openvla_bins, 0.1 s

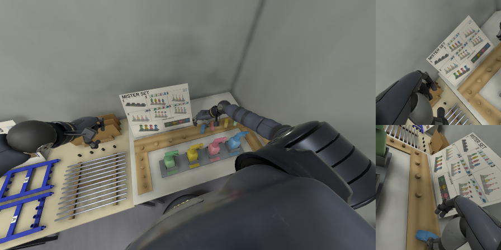R 88 2 875, 0 56 83, -96 -24 16, 53, tips 15 13 124, 24 81 125, 6 81 126, -10 40 66, -21 39 59. L -336 46 519, 0 55 83, 5 83 -55, 24, tips 16 -20 106, 17 -74 107, 6 -44 74, -10 -40 66, -21 -39 59. Base. Head -31 56. Camera 817, 0 -56 -83

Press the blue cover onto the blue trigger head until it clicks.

132 128 136 128 126 126 141 128 128 128 128 128 128 128 128 128 128 128 128 128 128 128 128 128 128 128 128 128 64 128 128 128 128 128 128 128 128 128 128 128 128 128 128 128 128 128 128 128 128
